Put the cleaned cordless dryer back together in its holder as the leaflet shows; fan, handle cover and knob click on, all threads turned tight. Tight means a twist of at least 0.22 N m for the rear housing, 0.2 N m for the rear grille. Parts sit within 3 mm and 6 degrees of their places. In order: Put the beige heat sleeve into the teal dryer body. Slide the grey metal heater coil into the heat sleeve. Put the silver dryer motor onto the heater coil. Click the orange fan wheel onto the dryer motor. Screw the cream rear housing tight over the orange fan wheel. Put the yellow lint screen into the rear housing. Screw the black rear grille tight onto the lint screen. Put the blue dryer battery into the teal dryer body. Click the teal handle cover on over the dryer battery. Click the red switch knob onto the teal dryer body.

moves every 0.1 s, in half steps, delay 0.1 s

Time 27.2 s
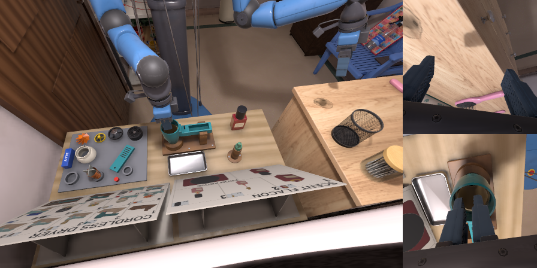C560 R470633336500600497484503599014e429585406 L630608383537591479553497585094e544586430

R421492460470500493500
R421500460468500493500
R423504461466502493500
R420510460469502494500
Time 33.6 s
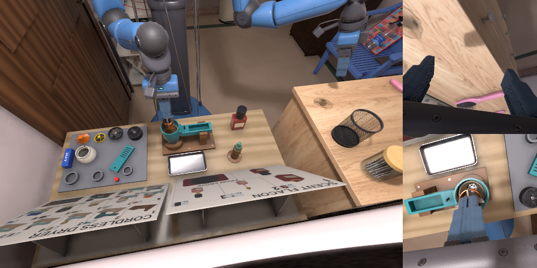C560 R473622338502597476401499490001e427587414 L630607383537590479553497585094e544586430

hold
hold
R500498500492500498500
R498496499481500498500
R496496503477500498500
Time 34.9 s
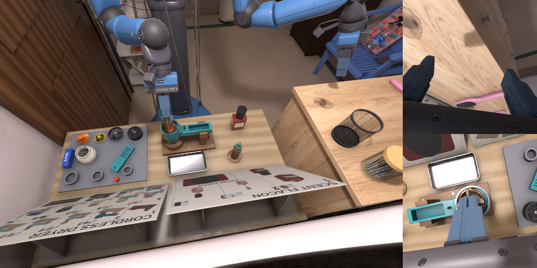C560 R473621338504589454400500490001e420589424 L630607383537591479553497585094e544586430

hold
hold
R500500500
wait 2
R499512502
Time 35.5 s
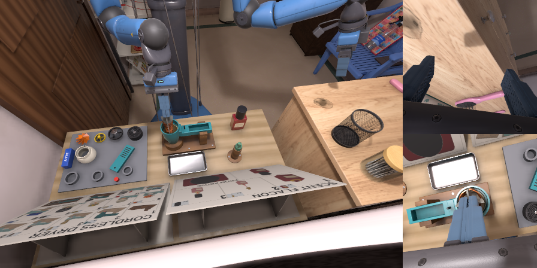C560 R473621338504589454400500490001e420589424 L630607383537590479553497585094e544586430

R499526502
R499540502
R500550500
R500556500
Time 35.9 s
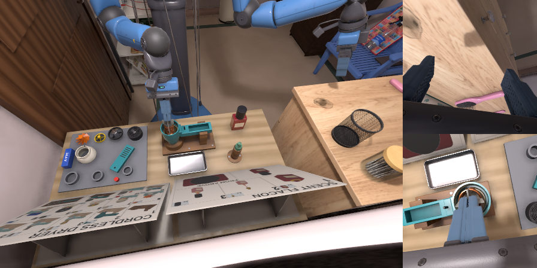C560 R473627338505589454400500490001e420589425 L630607383537590479553497585094e544586430

R496572498
R494588493
R496596480
R501510479504500500500 B500500500
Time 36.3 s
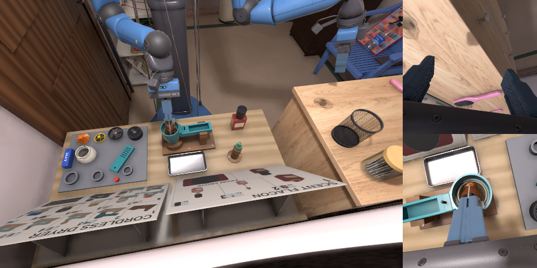C560 R473630341506586450400501490001e418589427 L629606386537590478553498585094e543586431

R501510479
hold
hold
hold
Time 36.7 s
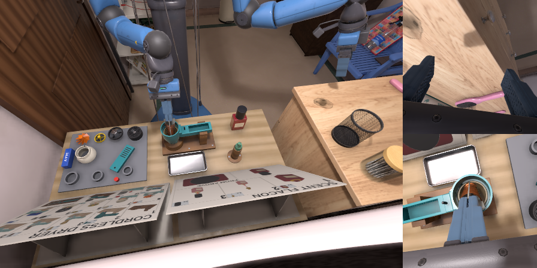C560 R473629340505588453400501490001e418590427 L630608383537590479553497584094e544586431

R500514487
R500512487
hold
R501508489
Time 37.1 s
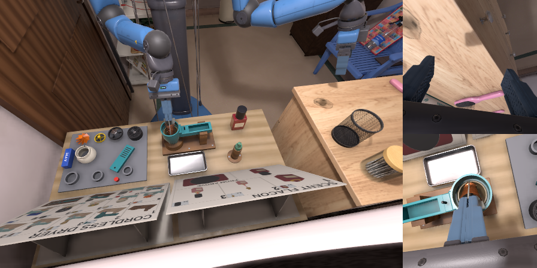C560 R473630341505588452400501490001e418590427 L630607384537590479553498584094e544586431

hold
R500506491
R499506493
R501504494
hold
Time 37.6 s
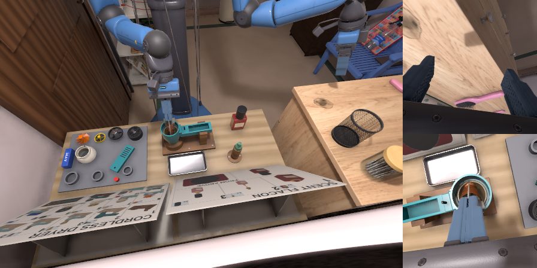C560 R473629341505588452400501490001e418590428 L630607384537590479553498584094e544586431

R500502496
R501500498
R501496498500500500500
R500492500504500500500
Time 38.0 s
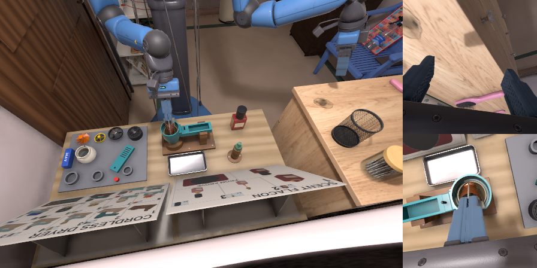C560 R473629341505588452400501490001e418590428 L630607383537590479553497584094e544586431

R500490500506500501500
R500492500506500501500
R500494500508500502500
R501498498511500501500
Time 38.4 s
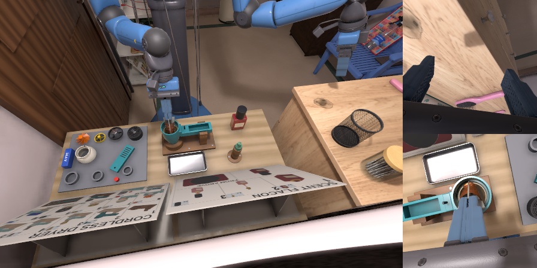C560 R473628341505590456400500490001e419590426 L630607383537590479553497584094e544586431

R500498496511500501500
R500500496513500502500
R501500494515500501500
R499498493517500501500
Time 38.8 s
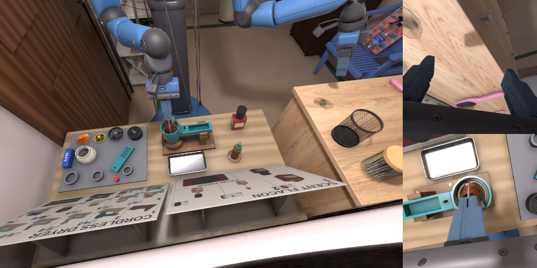C560 R473628340504593464400500491001e422589422 L630607383537590479553497584094e544586431

R500498496519500502500
R501500494519500502500
R501500494517500501500
R501500494517500501500
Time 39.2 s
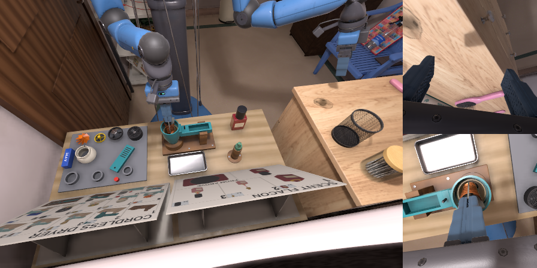C560 R473628339503597478400500491001e426587415 L630607383537590479553497584094e544586431

R499500493517500501500
R499500493516500503500
R500502496516500503500
R500502496515500501500
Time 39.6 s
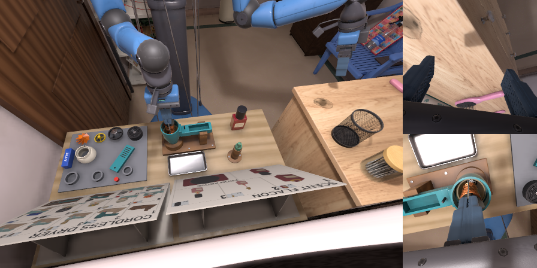C560 R473628337501599489400500491001e430585408 L630607383537590479553497584094e544586431

R500500496513500500500
R500500496513500502500
R500500496511500501500
R499502497508500502500
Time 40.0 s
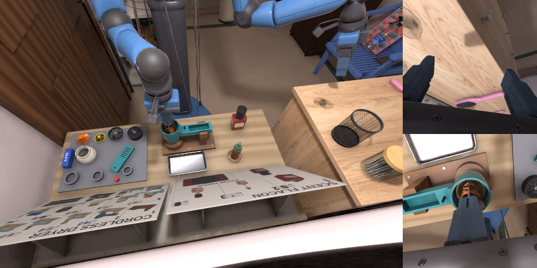C560 R473628336500600502400500491001e432583402 L630607383537590479553497584094e544586431

R501500498508500502500
R501500498506500501500
R501500498504500500500
R500500500504500500500
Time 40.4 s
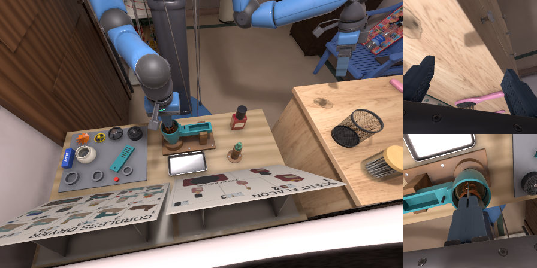C560 R473628335499600508400500491001e433581399 L630607383537590479553497584094e544586431

hold
hold
R500510500
R499522502497500501500
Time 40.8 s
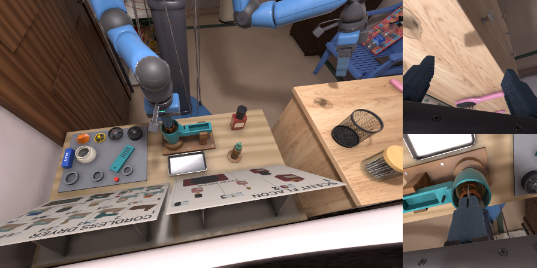C560 R473629335499600510400500491001e434581398 L630607383537590479553497584094e544586431

R498532504
R500536504498500499500
R500534504496500498500
R498528504
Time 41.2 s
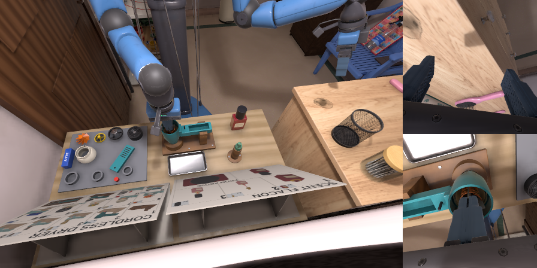C560 R473635336499600509400500491001e433582400 L630607383537590479553497584094e544586431

R499522502
R499518502
hold
hold
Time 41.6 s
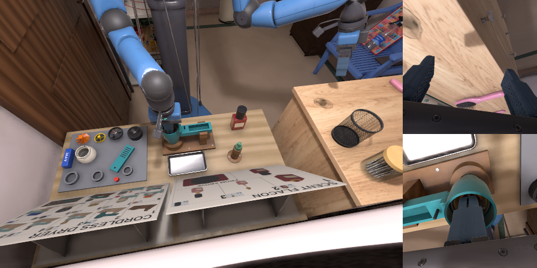C560 R473641336499600507400500491001e433582401 L630607383537590479553497584094e544586431

hold
R500502500
R500506500
R500510500
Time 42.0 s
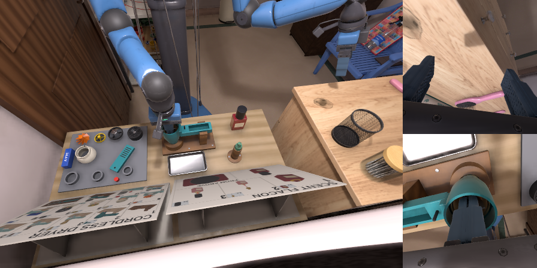C560 R473641336499600507400500491001e433582401 L630607383537590479553497584094e544586431

R500510500
R500510500
R500510500
R500510500
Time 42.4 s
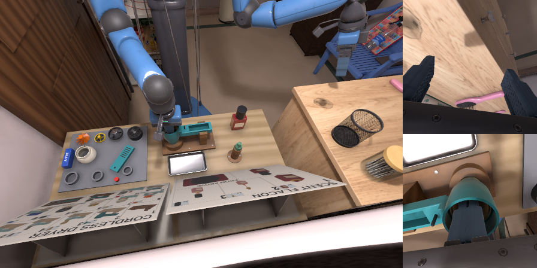C560 R473644336499600507400500491001e433582401 L630607383537590479553497584094e544586431

R500510500
R500510500
R500510500
R500508500
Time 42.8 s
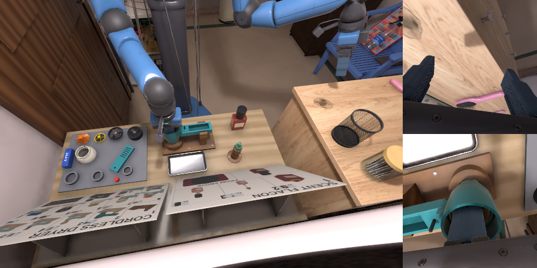C560 R473646336499600507400500491001e433582401 L630607383537590479553497584094e544586431

R500508500
hold
R500502500
hold
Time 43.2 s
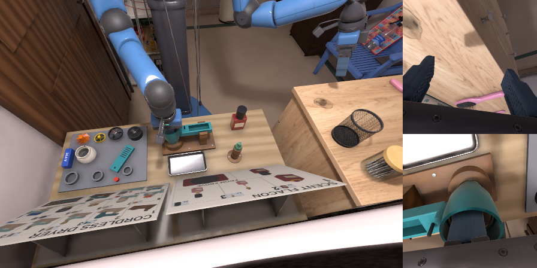C560 R473648336499600507400500491001e433582400 L630607383537590479553497584094e544586431

hold
hold
R500498500500500500510
R500498500500500500506
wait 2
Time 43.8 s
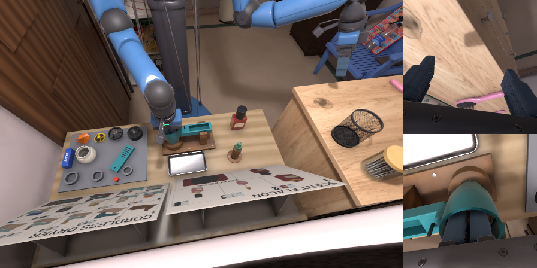C560 R473648336499600507400500491011e433582400 L630607383537590479553497584094e544586431

hold
hold
R499484502
R499466502
R500442500
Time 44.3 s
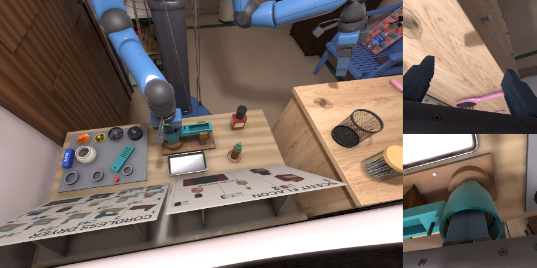C560 R473646336499600507400500491004e433582401 L630607383537590479553497584094e544586431

R496428500497500501535
R467440504489502499500
R438462510481506498500
R428484512476508495500
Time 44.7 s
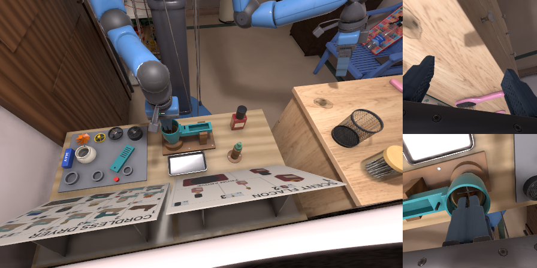C560 R470633336500600503400500491004e431584403 L630608383537591479553497584094e544586431

R430502511470508493500
R435512511469508492500
R440514509469508492500
R436516509469510492500
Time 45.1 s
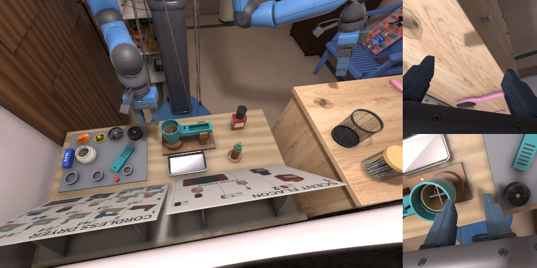C560 R455632339505598482400504497039e419589421 L630607383537590479553497584094e544586431

R428520512469512494500
R416526513479516499500 L500500500
R409532514488518503500
R407536513494518508500
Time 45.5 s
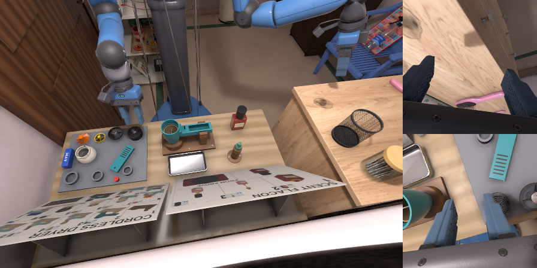C560 R439637341506592462401509505039e411590440 L630608383537591479553497584094e544586431

R407540513498518510500
R414544512499514511500
R425544513499510511500
R447538508499508506500
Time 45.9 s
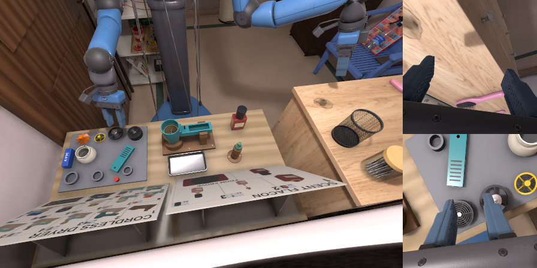C560 R419646344496591459402503517039e412588448 L630607383537590479553497584094e544586431

R469530505500504504500
R486518502
hold
hold
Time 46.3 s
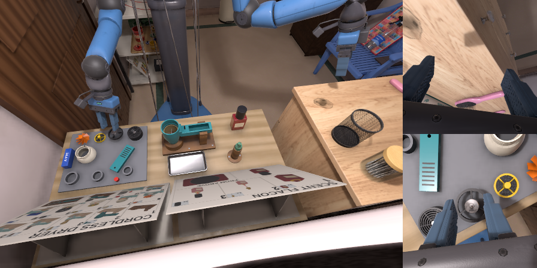C560 R411652346492591459402500520039e413588449 L630607383537590479553497584094e544586431

hold
R502512501
R500526500500498500500
R500532500
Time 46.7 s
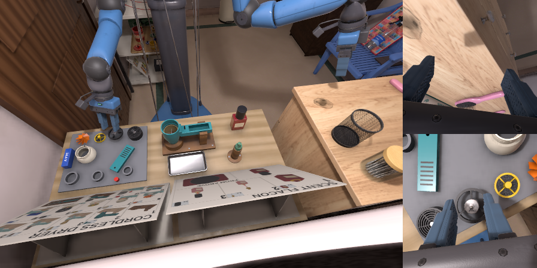C560 R411654346491591459402500520039e413588449 L630608383537590479553497584094e544586431

R500530500
R500522500
R500514500
R500506500
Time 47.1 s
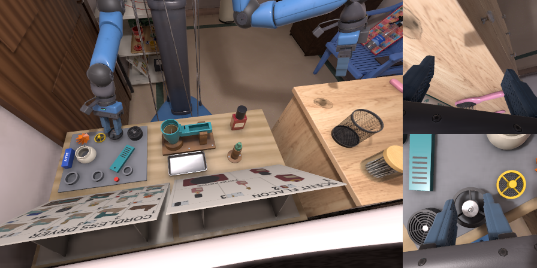C560 R411660346492591459402500519039e413589448 L630608383537590479553497584094e544586431

hold
R500500500500500500462
hold
hold
hold
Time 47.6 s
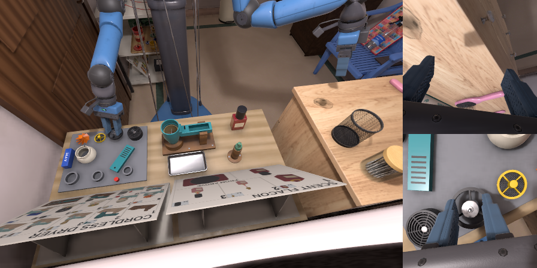C560 R411661345492591458402500519027e413589448 L630608383537590479553497584094e544586431

hold
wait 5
R499494502
R499486502
R500474500
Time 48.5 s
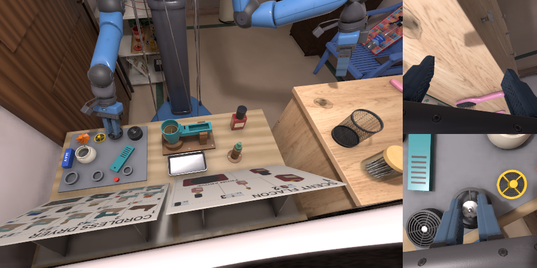C560 R411660346492591458402500519023e413589448 L630608383537590479553497584094e544586431

R503466499
R516454499500498500500
R530442497500496500500
R550434493500494500500
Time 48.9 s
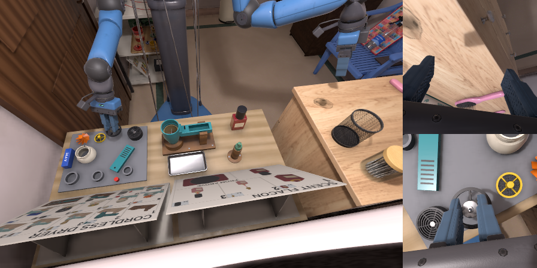C560 R413653345492591458402500519023e413588449 L630607383537590479553497584094e544586431

R570434489500492500500
R581436488500488500500
R585440485501486498500
R587446484501486498500
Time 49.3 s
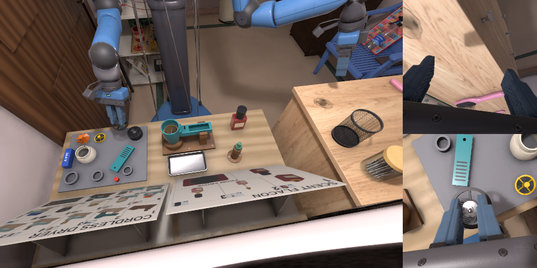C560 R427638344494590458401499513023e410589446 L630607383537590479553497584094e544586431

R591450486500484500500
R595456487500484500500
R597462486501486498500
R598472485501486498500
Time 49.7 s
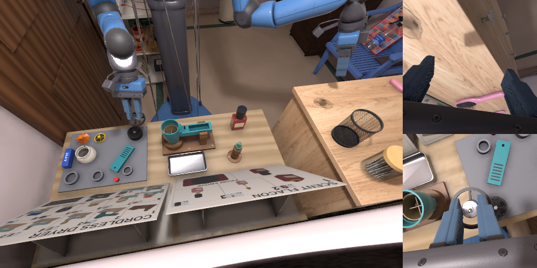C560 R447627341499590457400499501023e412590436 L630607383537590479553497584094e544586431

R598484485500488500500
R588508487500490500500
R570530489
R540536495501496498500
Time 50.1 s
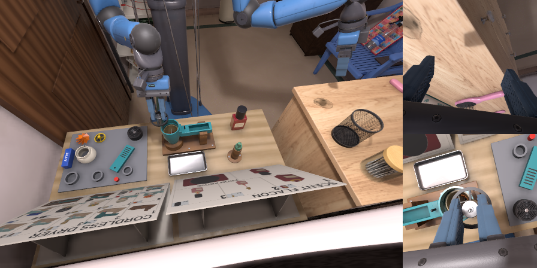C560 R468624337502591458400499492023e420589425 L630608383537590479553497584094e544586431

R514532498
R502520501
hold
hold
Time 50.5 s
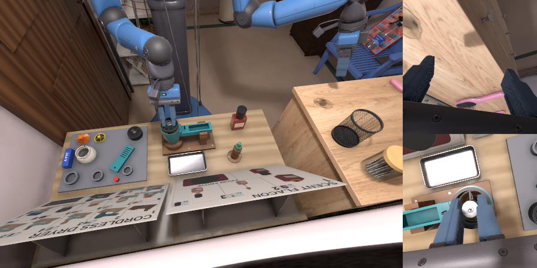C560 R473631337503591458400499491023e422589423 L630608383537590479553497584094e544586431

hold
hold
R498504499498498499500
R497508501
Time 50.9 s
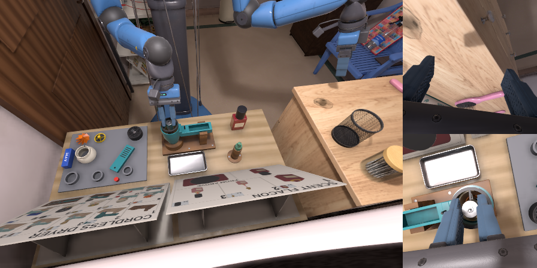C560 R473631337504591458400500490023e421589423 L630608383537591479553497584094e544586431

R497508501
R500508500
R500510500
R500510500
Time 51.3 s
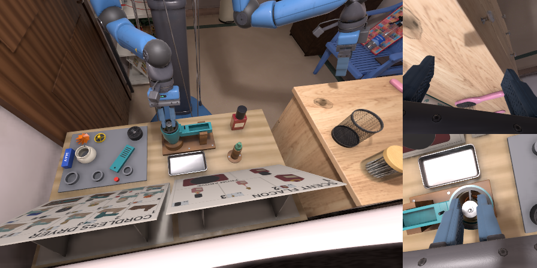C560 R473634337504590457401500490023e421589424 L630607383537590479553497584094e544586431

R500510500
R500508500
R500508500
R499510502
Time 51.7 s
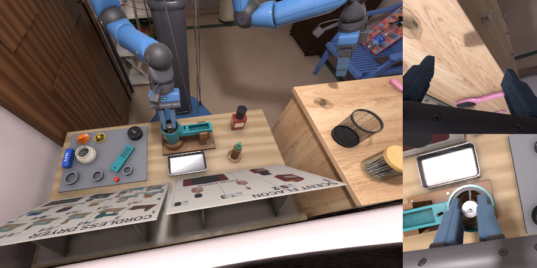C560 R473636337504590457401500490023e421589424 L630608383537590479553497584094e544586431

R499510502
R500508500
R500506500
R500504500500500500510
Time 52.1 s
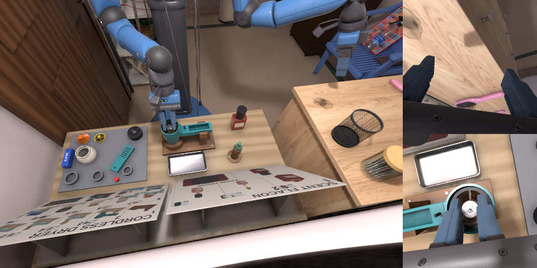C560 R473638337504590457401500490023e421589424 L630608383537590479553497584094e544586431

R500502500500500500505
hold
hold
hold
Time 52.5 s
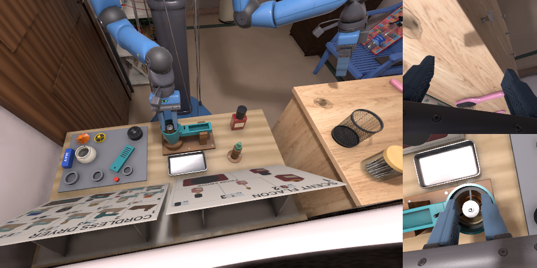C560 R473639337504590457401500490033e421589424 L630608383537590479553497584094e544586431

hold
hold
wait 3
R500492500
R500484500
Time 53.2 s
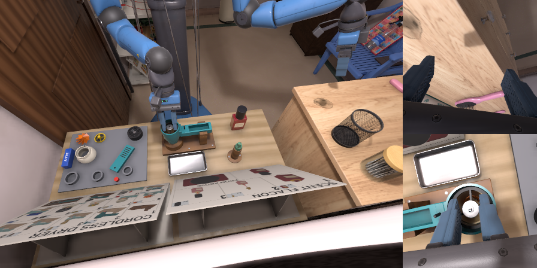C560 R473639337504590457401500490028e421589424 L630608383537590479553497584094e544586431

R500474500
R497464501500500500503
R479454501500504500500
R454452503499508502500
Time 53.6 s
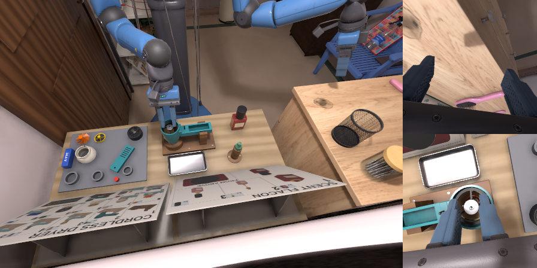C560 R472632337504590457400500490028e421589424 L630608383537590479553497584094e544586431

R425468504499510502500
R403490505499512502500
R394506505499516502500
R394516505500518500500
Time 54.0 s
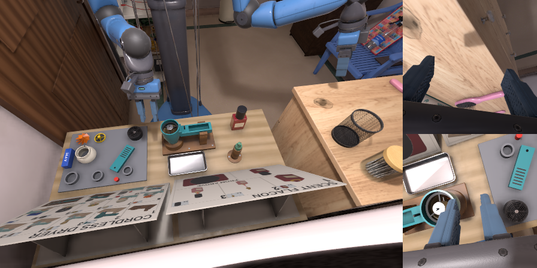C560 R455626337500590457400499499031e416590429 L630608383537591479553497584094e544586431

R394522505501520498500
R396526504499524497500
R396530504499526497500
R398534505501526498500
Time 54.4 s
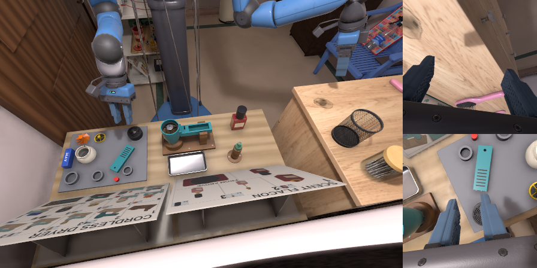C560 R431632338495590457401501515031e412590438 L630608383537590479553497584094e544586431

R397536506501528498500
R398538505502528496500
R399540503501524498500
R401542504502522501500
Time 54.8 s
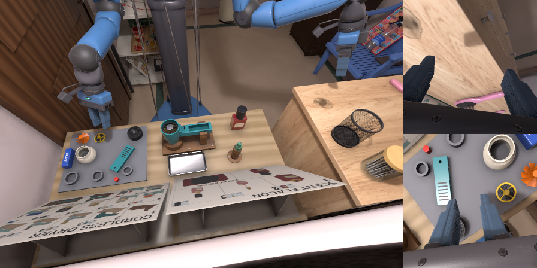C560 R408640339489591460406504535031e413589443 L630607383537590479553497584094e544586431

R400544506502520501500
R401544504501518503500
R408546503502516505500
R417548503502512505500
